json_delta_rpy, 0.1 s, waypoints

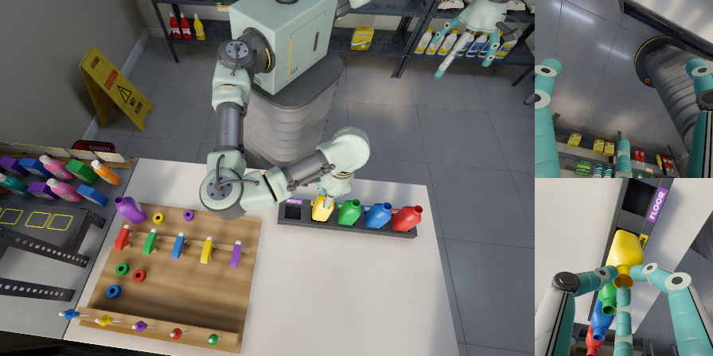R 424 -241 185, 0 0 -100, -42 91 0, 19, tips 0 -17 146, 14 8 146, -16 9 146. L 451 200 416, 0 0 -100, 0 -100 0, 142, tips 0 82 147, 71 -41 147, -71 -41 147. Base. Camera 526 -591 879, -34 34 -88, 72 69 -1

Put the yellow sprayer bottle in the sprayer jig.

{"right": {"position": {"x": 0.0, "y": -0.3, "z": -28.9}, "rotation": {"roll": 0.0, "pitch": -0.4, "yaw": 0.2}, "grip": 0.03, "thumb": {"thumb_x": 0.0, "thumb_y": 9.0, "thumb_z": -4.0}, "index": {"index_x": -11.0, "index_y": -4.0, "index_z": -5.0}, "middle": {"middle_x": 11.8, "middle_y": -6.4, "middle_z": -5.5}}, "left": {"position": {"x": 0.4, "y": 0.3, "z": -0.2}, "rotation": {"roll": 0.0, "pitch": -0.1, "yaw": 0.0}}}
